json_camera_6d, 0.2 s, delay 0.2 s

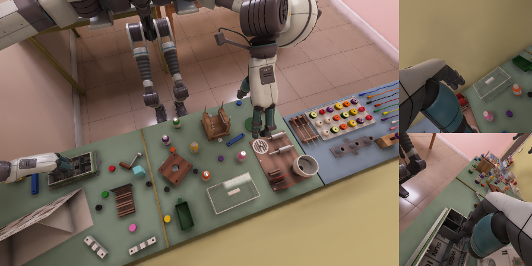R -533 146 706, 4 43 90, 94 -32 11, 0, tips 22 49 153, 31 66 155, 6 66 154. L 152 -61 544, 0 42 91, -27 -87 41, 119, tips 22 14 152, 30 -130 154, 6 -130 154. Base. Camera 767, 0 -42 -91
{"right": {"position": [-0.533, 0.146, 0.706], "rotation": [-0.340, -0.843, 0.417, 0.939, -0.325, 0.110], "gripper": 0.000, "thumb": [0.022, 0.049, 0.153], "index": [0.031, 0.066, 0.155], "middle": [0.006, 0.066, 0.154]}, "left": {"position": [0.152, -0.061, 0.544], "rotation": [-0.963, 0.244, -0.117, -0.271, -0.872, 0.408], "gripper": 0.119, "thumb": [0.022, 0.014, 0.152], "index": [0.030, -0.130, 0.154], "middle": [0.006, -0.130, 0.154]}, "base": [0.000, 0.000, 0.000]}

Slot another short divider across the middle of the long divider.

{"right": {"position": [-0.534, 0.138, 0.698], "rotation": [-0.340, -0.843, 0.416, 0.939, -0.325, 0.109], "gripper": 0.000, "thumb": [0.023, 0.065, 0.147], "index": [0.030, 0.054, 0.150], "middle": [0.006, 0.061, 0.152]}, "left": {"position": [0.152, -0.060, 0.544], "rotation": [-0.963, 0.244, -0.117, -0.271, -0.872, 0.407], "gripper": 0.119, "thumb": [0.022, 0.014, 0.152], "index": [0.030, -0.130, 0.154], "middle": [0.006, -0.130, 0.154]}, "base": [0.000, 0.000, 0.000]}
